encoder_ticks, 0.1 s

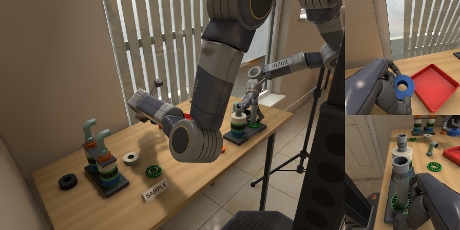R joints 94 37 -124 86 87 -74 -55, 220 -134 26, -57 20 -79, 34 94 0, 30, tips 16 17 110, 15 78 111, 6 45 63, -10 43 56, -22 42 51. L joints 82 28 -92 86 61 -44 7, 494 173 90, 1 -60 -80, -100 -3 0, 32, tips 15 -15 113, 16 -78 113, 6 -45 63, -10 -43 56, -21 -41 51. Torso joints 657. Base. Camera -208 634 534, 70 -54 -46, -65 -76 -9
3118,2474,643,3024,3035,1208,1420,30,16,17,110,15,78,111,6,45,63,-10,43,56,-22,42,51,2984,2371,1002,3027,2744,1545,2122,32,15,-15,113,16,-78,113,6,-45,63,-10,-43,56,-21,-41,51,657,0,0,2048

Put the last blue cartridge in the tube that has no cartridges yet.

3118,2472,641,3018,3033,1212,1416,32,16,15,114,15,80,115,6,45,63,-11,42,56,-22,42,51,2998,2389,952,3080,2787,1496,2077,17,16,-24,111,17,-69,111,6,-45,63,-10,-43,55,-21,-41,51,657,0,0,2048
